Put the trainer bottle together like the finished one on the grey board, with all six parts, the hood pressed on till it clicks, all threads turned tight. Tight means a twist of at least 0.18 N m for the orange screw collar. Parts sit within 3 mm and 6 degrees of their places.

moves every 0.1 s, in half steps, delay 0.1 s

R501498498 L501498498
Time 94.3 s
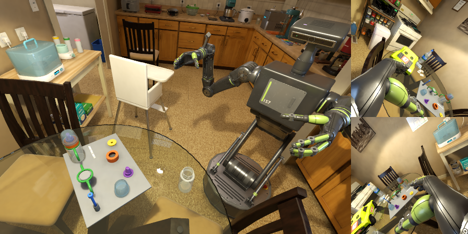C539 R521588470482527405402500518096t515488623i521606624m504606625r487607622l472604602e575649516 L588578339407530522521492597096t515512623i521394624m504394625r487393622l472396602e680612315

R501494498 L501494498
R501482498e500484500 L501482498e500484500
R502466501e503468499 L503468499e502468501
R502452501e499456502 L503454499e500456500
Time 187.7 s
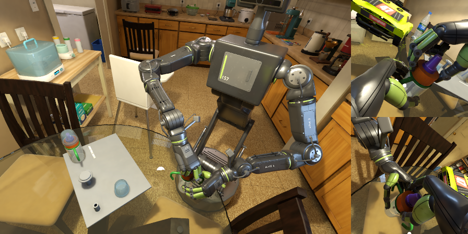C539 R521643344500600500553500415046t514517625i524578625m505578626r490541559l479540553e477583431 L524658344416542535538500592053t516488624i521420625m505419625r488423621l472424609e648631365

R502498501500546500500r500501498l500501499
R502498501500546500500
R501498503500546500500
R501498503502546501500
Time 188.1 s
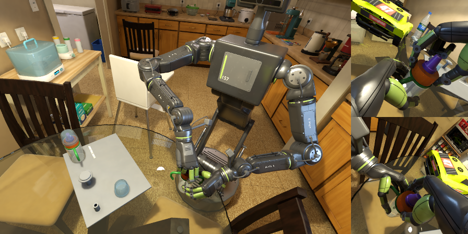C539 R521643344500600500520500402046t513517624i524578625m505578626r490542556l478541551e477582432 L524658344416542535538500592053t515488624i522420625m505420625r488423621l472424609e648631365

R502498501502546501500
R500498500499546502500t509534490m500480494r500501499
R499498502499548502500e518506479
R499498502502540501500t513535490
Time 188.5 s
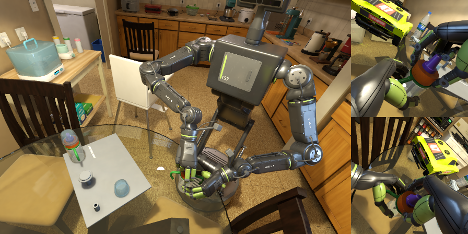C539 R521643344500600499486499401046t509517624i525577625m506579626r490542556l478542551e479585430 L524658344416542535539500592053t515488624i522419625m505419625r488422621l472424609e648631365

R499498502500496500500 L499498502500500500500
R499498502t517535490
hold
Lt502474496
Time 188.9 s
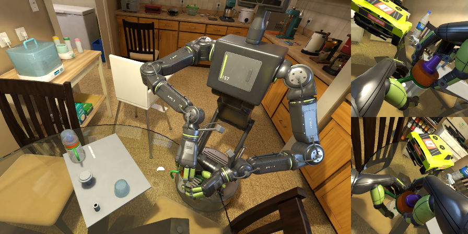C539 R521643344500600499480499402046t511516624i525576625m507578626r490543556l478542551e479585429 L524658344417542536540500592053t514488624i522419625m505419625r488423621l472424609e648630364

hold
Rt511531492i497485497m499484495
Rt505513498i498494499m500493498 L499500502
R501498503500500500500t500499500i500501500m500501500 Lt504473496
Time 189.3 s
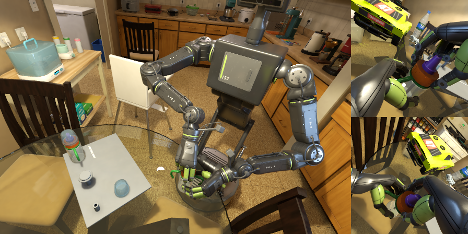C539 R521643344500600499481499402047t512516624i525577625m507578625r490543556l478542551e479585429 L524658344417542536540500592053t514488624i522419625m505419625r488423621l472424609e648630364

Rt500498500i500503500m500503500
Rt501496500i500505500m500504500
Rt503486500i500514500m500513500r500499504l501498502
Rt503480500i499520500m500523499r500499503l501497503
